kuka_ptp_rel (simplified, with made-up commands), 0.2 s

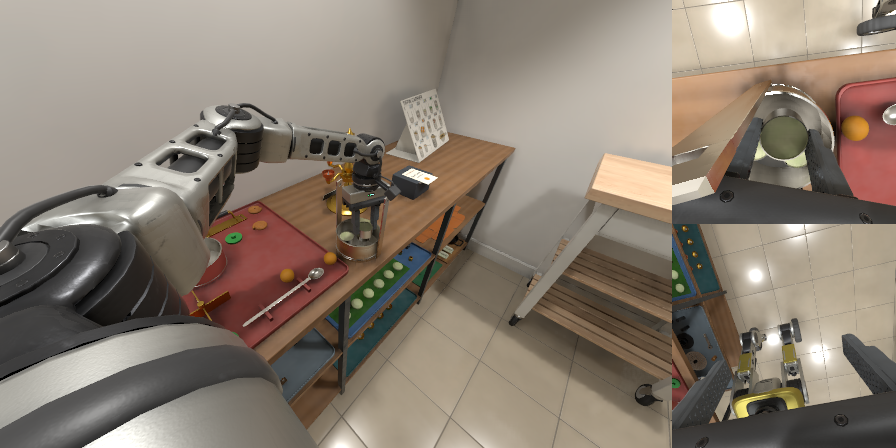R joints 152 34 -119 93 -41 99 -130, 370 -163 1253, 0 0 -100, 0 -100 0, 110. L joints 93 50 -110 67 -76 75 -97, 522 369 899, -3 -8 -100, -94 35 0, 42. Torso joints 425. Base. Head 45 38. Camera 101 61 1311, 56 56 -62, 71 -71 0

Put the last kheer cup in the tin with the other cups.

L: PTP_REL {A1 -0.04, A2 -0.06, A3 -0.06, A4 0.08, A5 -0.17, A6 -0.14, A7 0.09}
L: GRIP(40.5)
